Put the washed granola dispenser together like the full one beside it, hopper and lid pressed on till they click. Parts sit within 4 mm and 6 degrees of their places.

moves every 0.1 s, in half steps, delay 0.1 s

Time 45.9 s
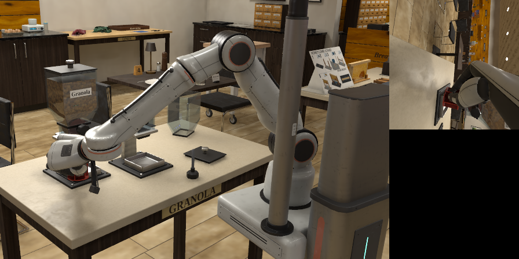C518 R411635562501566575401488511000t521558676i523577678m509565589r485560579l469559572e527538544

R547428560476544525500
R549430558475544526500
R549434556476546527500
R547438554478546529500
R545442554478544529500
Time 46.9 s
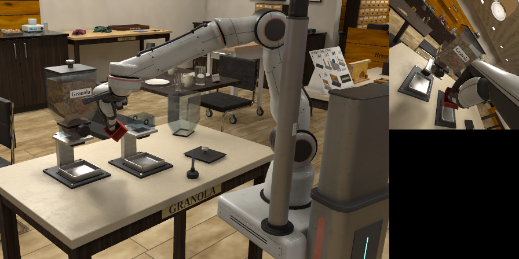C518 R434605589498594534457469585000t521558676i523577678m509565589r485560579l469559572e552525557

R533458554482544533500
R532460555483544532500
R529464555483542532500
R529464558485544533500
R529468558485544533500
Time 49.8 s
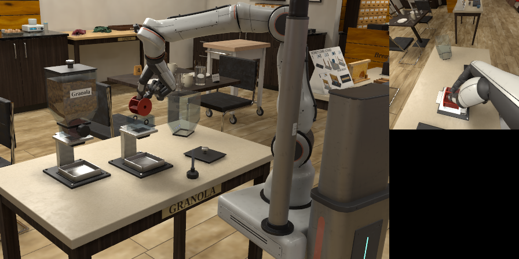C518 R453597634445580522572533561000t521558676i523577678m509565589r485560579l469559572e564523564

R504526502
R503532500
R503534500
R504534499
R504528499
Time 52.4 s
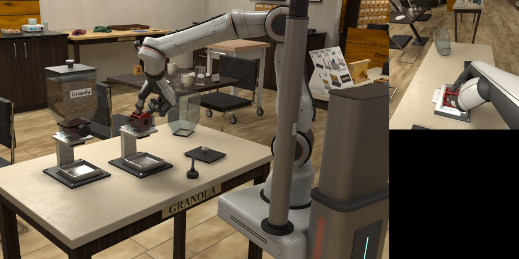C518 R453610634445580522572533561001t521550676i522583678m509562603r486557593l469556581e562523565

Ri500502501m500500502l501500502
Rl500500502
R503496500l500499502
R501480501
R503460503497498500500t500497500i499504500
R512452508494494497500t500492500i499508499
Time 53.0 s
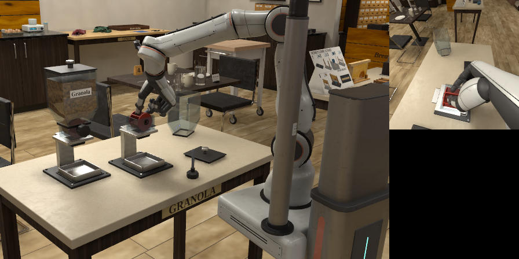C518 R453608634445580522572533561003t521549677i523584679m509562606r486557594l469555584e562523565

R524460514489488494500t500487500i499512499
R536480521483478491500t500484500i499516500
R548498529476468489500t500486500i499514500
R553508525472460490500t500492500
R550510519472452493500
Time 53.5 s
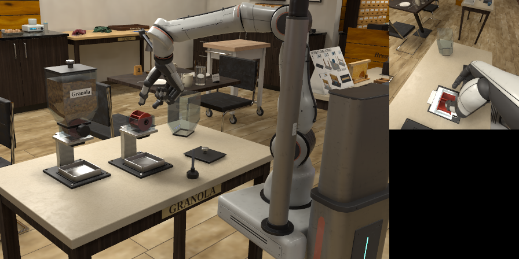C518 R461602637449586502564537567029t521532677i521601678m509562606r486557594l469555584e567523564

R545516510475448499500
R538518506476446503500
R533522500478444509500
R530526497482444513500
R528530495487444518500
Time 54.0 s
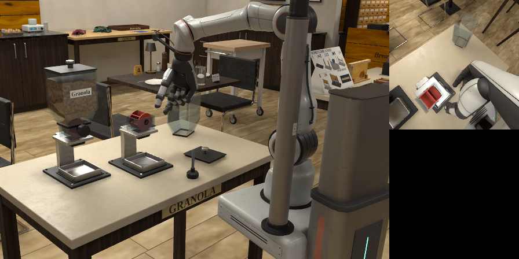C518 R472606638459581458527555579034t521528677i521605678m509562606r486557594l469555584e569523566

R528532495489444521500
R530540494492446524500
R533546491496448525500
R537550490499448528500
R539556489502450531500
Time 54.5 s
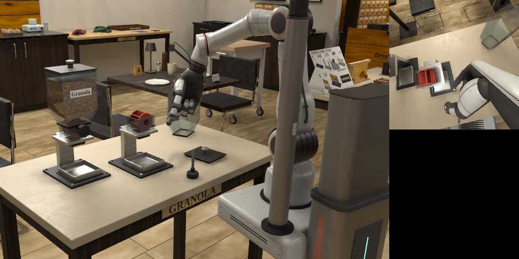C518 R481617635475568432469561573034t521528677i521605678m509562606r486557594l469555584e567524574

R542560486506452533500
R543564482509454536500
R545566478511456536500
R548568475514458536500
R546564471516462537500
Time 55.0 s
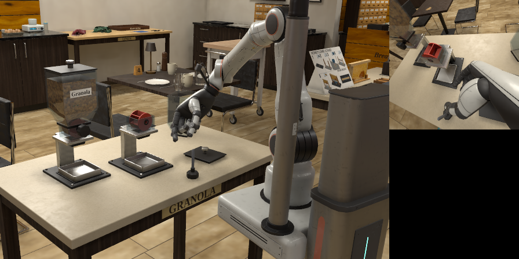C518 R491632631485567427427543554034t521528677i521605678m509562606r486557594l469555584e566525581

R545564469517466539500
R538554470518472535500
R531544474517478530500
R522530480513484520500
R515522486509488513500
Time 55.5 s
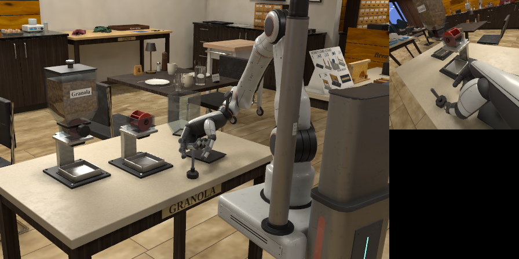C518 R501648624482573434406507533034t521528677i521605678m509562606r486557594l469555584e566528591

R507510493504494507500
hold
hold
R501498499
hold
hold
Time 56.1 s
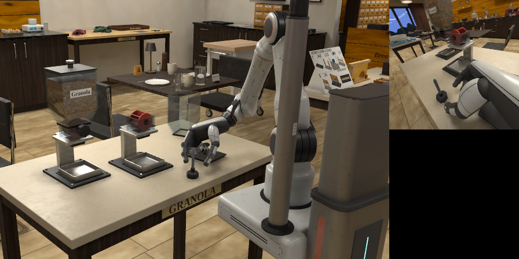C518 R503651622481574436404500528034t521528677i521605678m509562606r486557594l469555584e567529593

R500500497
hold
hold
hold
R499506487
R495514474501500499500
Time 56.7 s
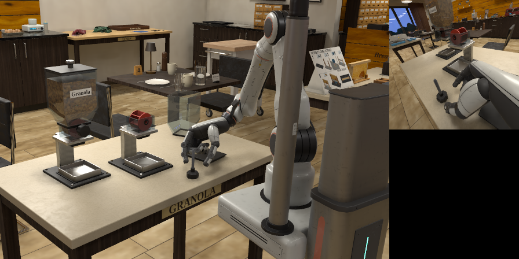C518 R503651622481574436404500528034t521528677i521605678m509562606r486557594l469555584e567529593

R493518469
R493516471
R494516473
R495516474
R494514476
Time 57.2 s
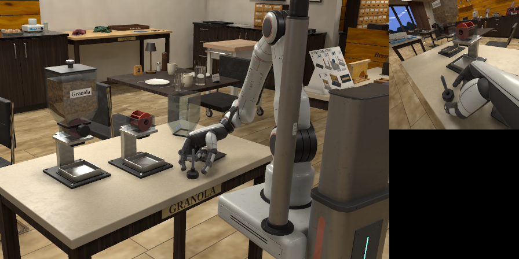C518 R501657614481575436404500528034t521528677i521605678m509562606r486557594l469555584e565529592

R495512477
R498508486
hold
hold
Rt499506500i500496500
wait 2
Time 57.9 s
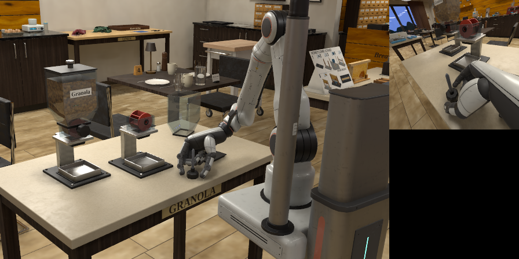C518 R500658611481575436404500528032t522530677i521604678m509562606r486557594l469555584e565528592

Rt499505500i500496500
Ri500496500
Rt499505500i500495500
Rt498505500
Rt498505500i499495500
Rt498505500i500495500
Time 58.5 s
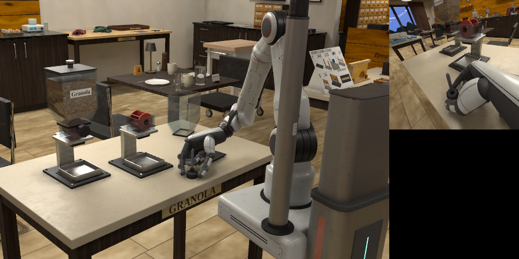C518 R500658611481574436404500529023t523537677i522600678m509562605r486557594l469555584e565528592

Rt498506499i500494499
Rt498506499i500493499
Rt498506498
Rt500518495i502483496m500500496r500500497l501501497
Rt501528491i504472492m500499495r500500496l501501496
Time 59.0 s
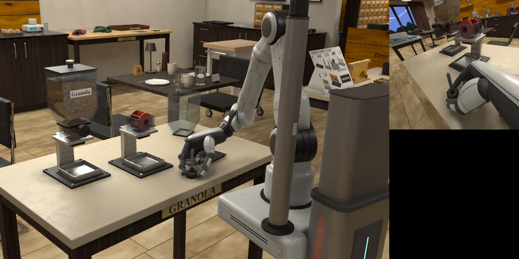C518 R500658611481574436404500529019t523540677i522598678m509562605r486557594l469555584e565528592

Rt502531490i504468490r500500496
Rm500500495r500500496l501501496
Rm500500495r500500496
Rr500501496l501501497
Ri504470490m500500496r500501496l500501497
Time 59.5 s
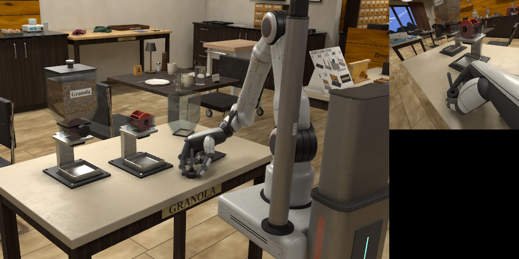C518 R500658611481574436404500528016t523542676i522597678m509562597r486557587l470557578e564529592

Rm500500496r499501496l500501497
hold
Rm500501496r499501497l500501497
hold
R503492500
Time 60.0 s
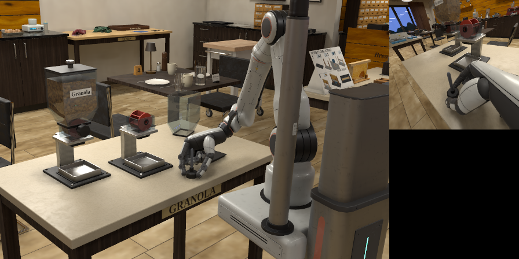C518 R500658611481574436404500528017t523542676i521597678m509562591r486559582l469559574e564529592

R503472500m500502499r500502498l500500499
R500456500t501527491i504473492
R500452500t501523493i504477494m500501499
R500464500t501526492i504474493r500501499
Rt501529490i505471491
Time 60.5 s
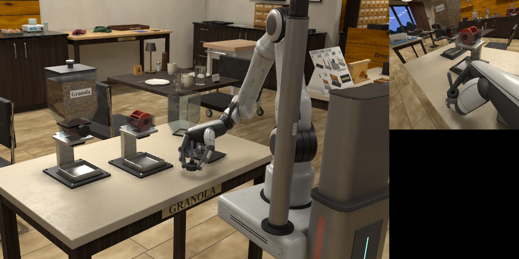C518 R500650611481575437404500529018t523541676i521597678m509564589r486560580l469559572e567526585

Rt502530490i505470491
R503500500
R503498500
R500494500500500497500
R496488498500504492500
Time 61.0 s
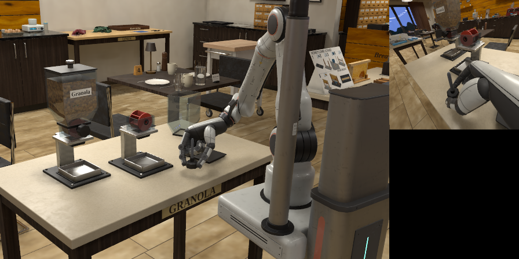C518 R500649611481575436404500529017t523542676i522597678m509564589r486561579l469559572e567525583

R490480498499510482500
R486470497498518474500
R482460498498522469500
R480456496499524463500
R479452498499524460500
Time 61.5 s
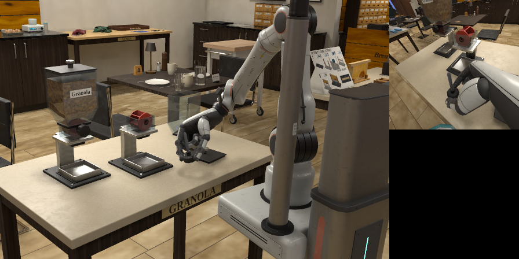C518 R497641610489577437412522541017t523542676i522597678m509564589r486561579l469559572e570523571

R479454498497524462500
R477454499497526462500
R476452498497528459500
R473448498498528453500
R473446498495530450500
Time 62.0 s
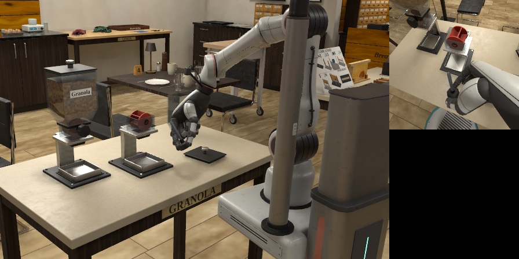C518 R491629609503577436439552560017t523542676i522597678m509564589r486561579l469559572e575522561

R472446499495530450500
R472450499496530449500
R473458498493530449500
R473470498492530447500
R473486498492530447500
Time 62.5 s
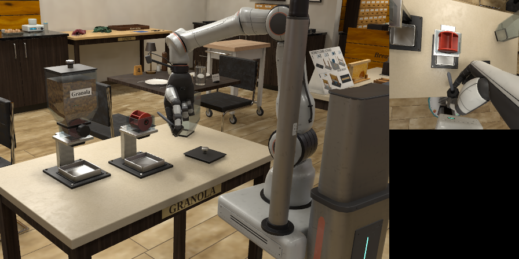C518 R484615609517570431489571569017t523542676i522597678m509564589r486561579l469559572e565523569

R473500498493530449500
R476512498492530450500
R480518496492528456500
R483520497492524461500
R483514502493516471500
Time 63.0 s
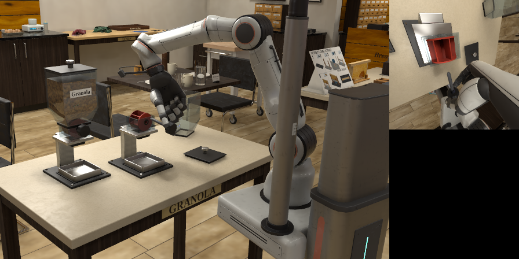C518 R477616608524558422543566562017t523542676i522597678m509564589r486561579l469559572e539534584

R481510512495508483500
R484506512495504491500
R493502507
hold
hold
